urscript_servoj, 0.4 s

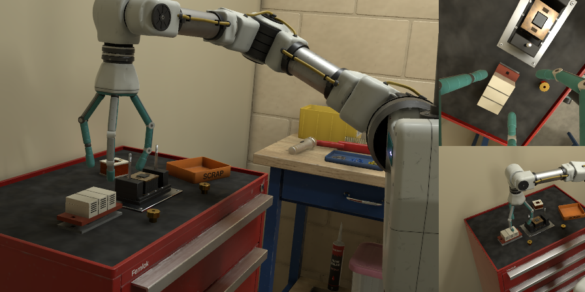R joints 119 33 -96 103 111 -93 -99, 577 -93 98, 1 0 -100, -98 20 -1, 94, tips 0 -53 199, 46 26 199, -46 27 200. Torso joints 295. Base. Camera 154 866 392, 22 -95 -22, -97 -24 7
servoj([2.0788, 0.5840, -1.6715, 1.7974, 1.9371, -1.6227, -1.7348])
rq_move(119)
set_thumb([0.000, -0.053, 0.199])
set_index([0.046, 0.026, 0.199])
set_middle([-0.046, 0.027, 0.200])
set_torso([0.295])
set_base([0.000, 0.000, 0.0000])

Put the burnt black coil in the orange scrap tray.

servoj([2.0818, 0.8343, -1.6819, 1.9340, 1.9061, -1.6641, -1.8411])
rq_move(118)
set_index([0.046, 0.027, 0.199])
set_base([0.000, 0.000, 0.0002])
